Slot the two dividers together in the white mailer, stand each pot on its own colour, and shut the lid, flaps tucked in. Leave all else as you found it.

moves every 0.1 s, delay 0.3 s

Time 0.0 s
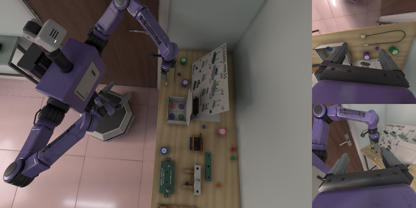C571 R458703338558519580581501441094e361700242 L516750387500600500538500593094e460675447

hold
R500498500 L500498500
R500494500e500494500 L500494500e500494500
R500487500e500486500 L500487500e500486500
R500479500e500479500 L500479500e500478500
R499473500e500474500 L500473500e499475500
R500469500e500472501 L500469500e498473500
R500470500e500473501 L500470500e499474500
R500473500e500474500 L500473500e499475500
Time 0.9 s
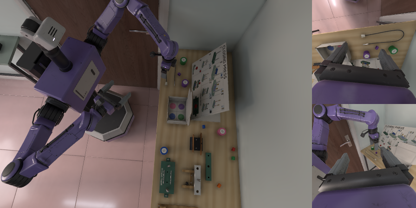C571 R458698338558519580581501441094e361694242 L516745387500600500538500593094e460669447

R500475500e500476500 L500475500e500475500
R500475500e500475500 L500475500e500475500
R500475500e500475500 L500475500e500475500
R499475500e500475500 L499475500e500475500
R499475501e500475500 L499475500e500475500
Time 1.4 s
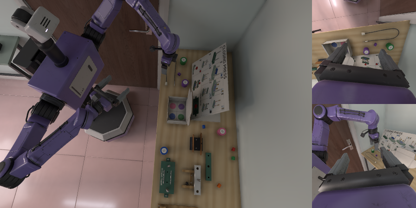C571 R458685338558519580581501441094e361682242 L516732387500600500538500593094e460657447

R500476500e500475500 L500476500e500475500
R500476500e500475500 L500476500e500475500
R500476500e500476500 L500476500e500475500
R500475500e500476500 L500475500e500475500
R500476500e500476500 L500476500e500476500
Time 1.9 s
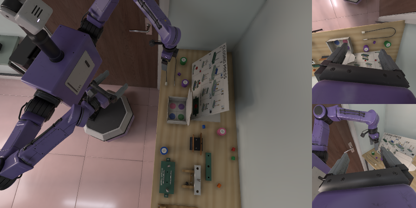C571 R458674338558519580581501441094e361671242 L516721387500600500538500593094e460646447

R500479500e500477499 L500479500e501477500
R500485500e501482499 L500486500e502481501
hold
hold
hold
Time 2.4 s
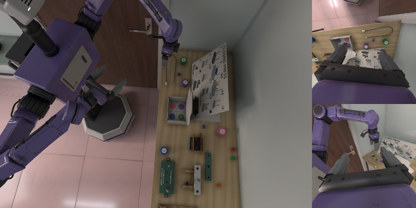C571 R458664338558519580581501441094e361660242 L516711387500600500538500593094e460636447

L500499500
hold
hold
hold
B502500495
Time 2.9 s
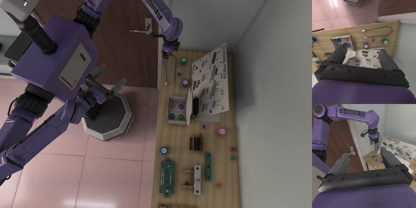C571 R458663338558519580581501441094e361660242 L516710387500600500538500593094e460635447

B506500487
B511500476
L501500498 B516500467
B520499458
L501500497 B524499449
R500500498 B527499442
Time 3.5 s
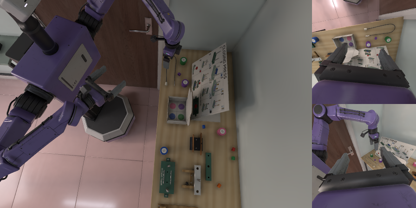C571 R459663332562519576577500437094e357660241 L520710378500600500543500590094e468635440

B530498436
B533498429
B536497424
L500500498 B538497422
B539497418
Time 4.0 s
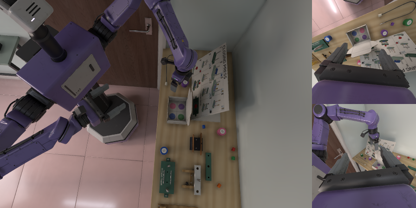C571 R461663308577519561562500422094e342660241 L530710339500600500561500579094e492635412

R499500499 B540497416
B541497414
B541496413
B541496414
B540497417
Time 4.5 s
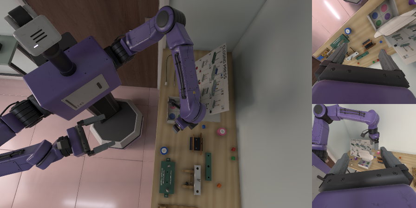C571 R456663274591519536537501407094e322660246 L531710285500600500582500558094e516635365

B538497423
B536497425
B533497428
B531498436
B528498443
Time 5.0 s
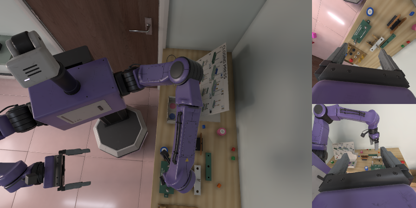C571 R440663244598519508508501400094e304660256 L515710232500600500595500531094e524635313

B524498450
B520498456
L501499502 B516499466
R501499503 B512499476
B507499484
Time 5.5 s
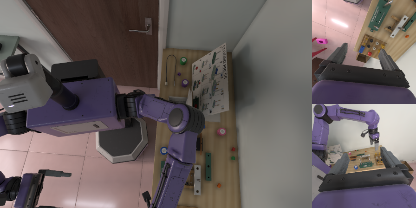C571 R425663226597519488487501401094e294660266 L495710200500600500599500511094e521635278

L502500502
B501499500
B500499508
B500499516
B500499524
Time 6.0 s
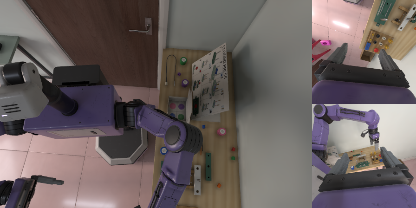C571 R421663223597519483483501401094e292660269 L490710193500600500600500507094e520635269

L501500500 B500499531
R502500500 L502500501 B500499538
B500499544
B500499550
B500499557
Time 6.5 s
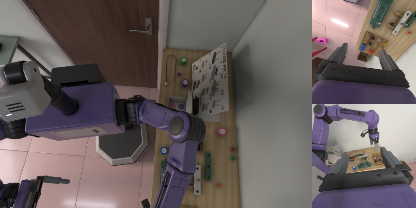C571 R429663224598519492492501400094e297660257 L501710201500600500599500516094e524635279

B500499562
B501499567
L501500501 B501499571
B501499576
B500499580
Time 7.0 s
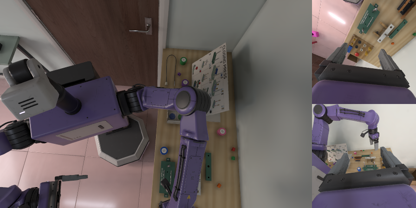C571 R448663229597519512512501401094e312660234 L523710221500600500593500536094e529635302

R501500501 B500499583
B500499585
B501499587
B501499588
B501499590
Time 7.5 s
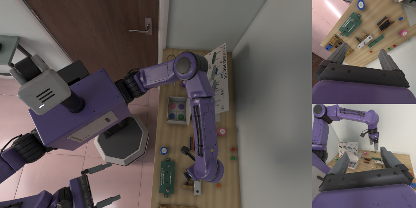C571 R471663242590519540540501408094e339659208 L546710256500600500579500561094e528635335

B501499590
B501499589
B501498588
B501498587
B502498585
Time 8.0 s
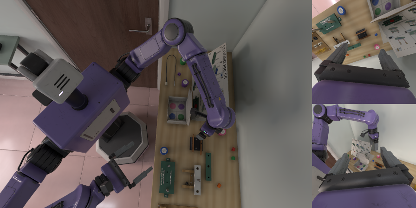C571 R492663263573519566567501426094e376659190 L558710300500600500556500583094e516635370

B502498582
B501498579
B501498575
B502498570
B502498565
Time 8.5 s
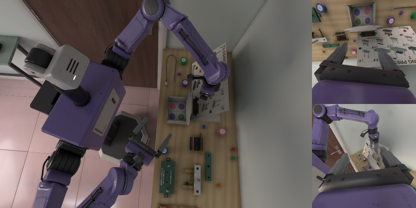C571 R504663288550519585586501449094e416659184 L556710343500600500529500596094e495635397

B501498561
R500500499 L500500499 B501498555
B502498549
R499499499 B502498543
B501498537
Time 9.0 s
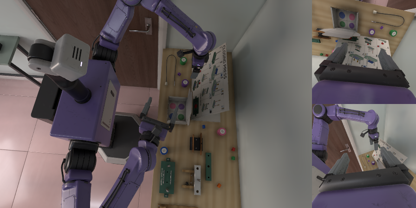C571 R507663307531519593595501468094e441659186 L547710371500600500508500600094e478635411

L501500499 B500498530
B501498522
R499500499 B501498514
L501500498 B501498508
L501500498
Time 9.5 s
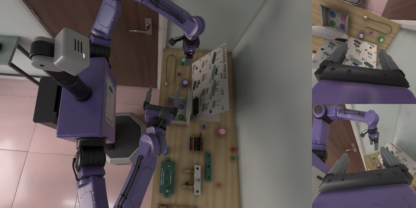C571 R507663320518519597598501482094e461659192 L538710389500600500494500600094e462635419

hold
hold
hold
R502504498500500500478 B500500500
R506510496500500500460
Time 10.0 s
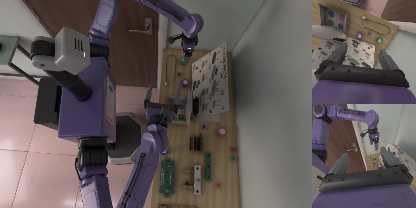C571 R508663321516519597599501483094e463660192 L537710391500600500493500600094e461635420

R513521491499500500473
R519531486497500500474
R525542481494499501500
R528550479492499501500
R530555477490499502500
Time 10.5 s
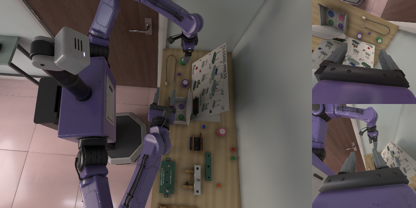C571 R511669319516520597599500483028e464663191 L537710391500600500493500600094e461635420

R531556477489499501500
R531556477489499501500
R531556477489499501500e513509504
R531557477489499502500
R531557477489499502500
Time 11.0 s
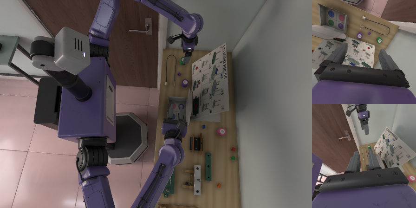C571 R524692309514533593599500485028e466669191 L537710391500600500493500600094e461635420

R530556477489499501500
R530556476489499501500
R530556476488499501500
R531556476488499501500
R531555476489499501500e524508515
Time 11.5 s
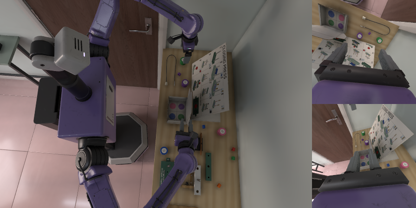C571 R538718299511548587599500487028e474672194 L537710391500600500493500600094e461635420

R532555475489499501500e524510516
R532554475489499501500e525512518
R532554475488499501500e527514521
R532554475489499501500
R531553476489500501500
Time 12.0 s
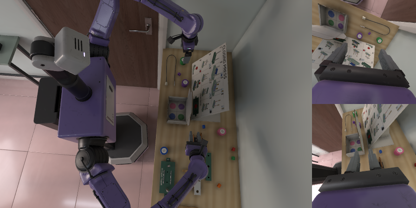C571 R552743288508562578599500490028e485675201 L537710391500600500493500600094e461635420

R528548478490500501500
R524542481491500501500
R518530486493500500500
R512520491
R506509495498500500500
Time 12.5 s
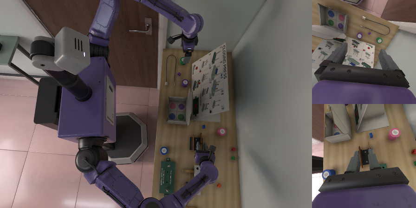C571 R565765277505574567600501492028e495683211 L537710391500600500493500600094e461635420

R502504498499500500500
hold
hold
hold
hold
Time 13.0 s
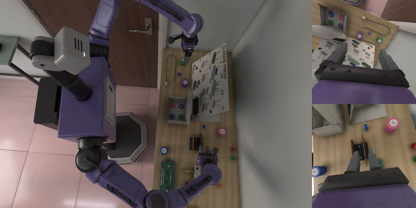C571 R568771275505576564600500492028e498686215 L537710391500600500493500600094e461635420

hold
R500503502
R500507505
R500514510
R500520514500500500497
R501525515
R501525513
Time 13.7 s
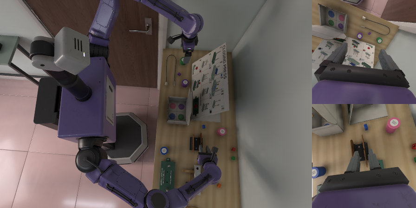C571 R569773277505577564600500492028e499687216 L537710391500600500493500600094e461635420

R501521509
R500514506
R500507503
hold
hold
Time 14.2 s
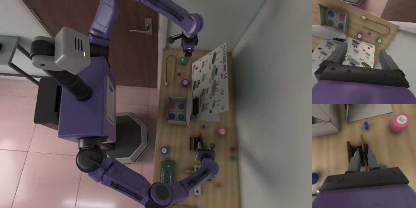C571 R569783282505577564600500492025e502693221 L537710391500600500493500600094e461635420

hold
R500500500500500500494
hold
R500500500500500500494
hold
R500500500500500500496
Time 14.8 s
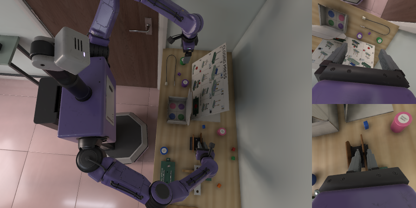C571 R569783282505577564600500492019e502693222 L537710391500600500493500600094e461635420

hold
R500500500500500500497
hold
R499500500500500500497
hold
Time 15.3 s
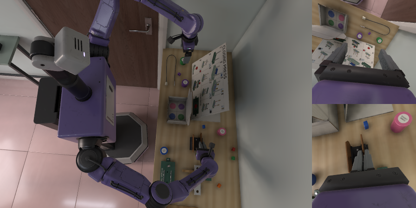C571 R569783282505577564600500492002e502693222 L537710391500600500493500600094e461635420

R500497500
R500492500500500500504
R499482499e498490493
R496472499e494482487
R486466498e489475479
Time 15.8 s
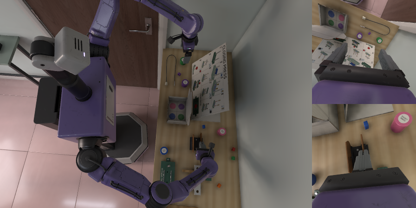C571 R569783282505577564600500492002e502693221 L537710391500600500493500600094e461635420

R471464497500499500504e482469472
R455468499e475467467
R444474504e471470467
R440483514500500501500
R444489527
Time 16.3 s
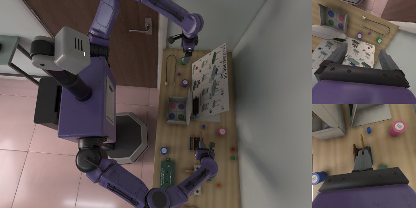C571 R563770281506577564600499492003e496681211 L537710391500600500493500600094e461634420

R454495541
R466499553
R477502561
R484502565e529489544
R489502567
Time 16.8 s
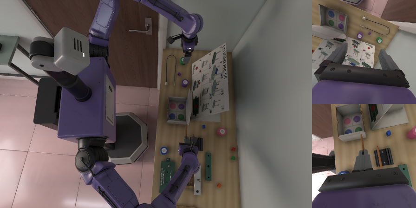C571 R539764291505577564600500492002e491671209 L537709390500600500493500600094e461635420

R492501567
R495503564
R499505558501501499500
R503507546
R506506531
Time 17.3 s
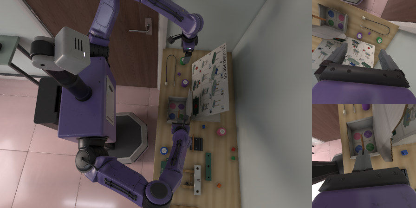C571 R533765320505577564600500492002e504666232 L537710391500600500493500600094e461635420

R505504518
R503502507
hold
hold
hold
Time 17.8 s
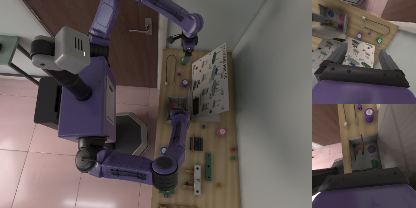C571 R534767337506577564600500491002e508668245 L537710391500600500493500600094e461635420

hold
hold
R500500500
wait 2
R502504498
R503510495499499501500
R503521495
R502528497
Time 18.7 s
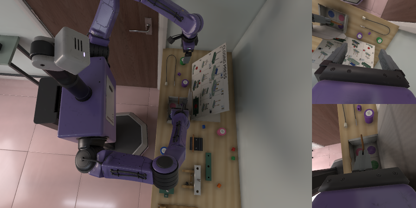C571 R534768337506576564600500491002e508668245 L537710391500600500493500600094e461635420

R500532499
R500530500
R500524500
R500518500
R499510500
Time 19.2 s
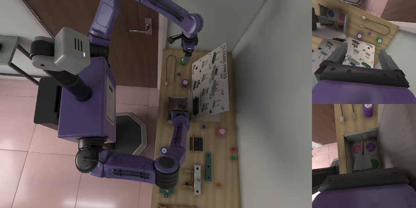C571 R535777335504577564600501492002e509676245 L537710391500600500493500600094e461635420

hold
hold
hold
R500501499500500500520
hold
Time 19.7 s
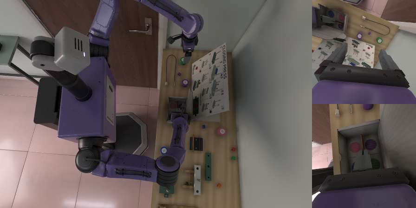C571 R535784336505577564600500492002e510682245 L537710391500600500493500600094e461635420

R500500500
hold
R500496500
R500492500
R500484500
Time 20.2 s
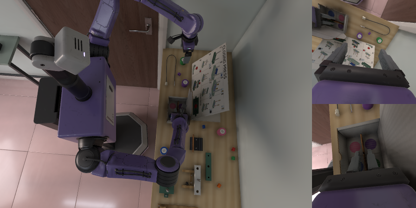C571 R535784335505577564600500492022e510683245 L537710391500600500493500600094e461635420

R500475500
R498469497e496476492
R494468491501500500500
R489473479502500500500
R486479465504500500500
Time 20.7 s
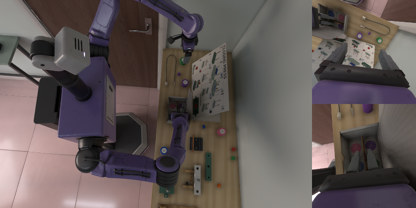C571 R535778335505577564600500492022e509676244 L537710391500600500493500600094e461635420

R487487451505499500500
R494494443505499500500
R505499440504499500504
R517502440
R526505443500500500500e474523459
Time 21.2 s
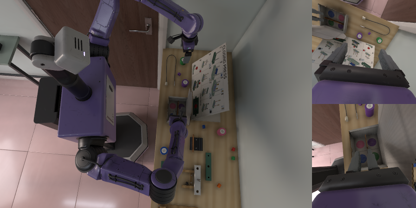C571 R530768322505574567600500492022e502672224 L537710391500600500493500600094e461635420

R533506445498500500500
R536506447495500501500
R538505447494500501500
R536504451494500500500
R532504456495500500500
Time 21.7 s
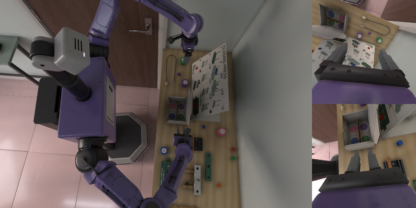C571 R540769296505573568600500492026e492680207 L537710391500600500493500600094e461635420

R525503466
R518503477
R510502487499500500500
hold
hold
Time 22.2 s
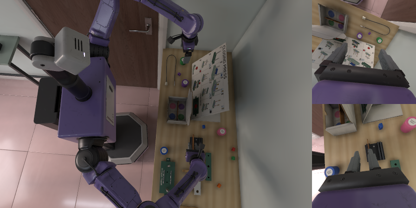C571 R554771277504577563600500493026e491682206 L537710391500600500493500600094e461635420

hold
hold
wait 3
R501505501
R501512503e503511502
R502523506
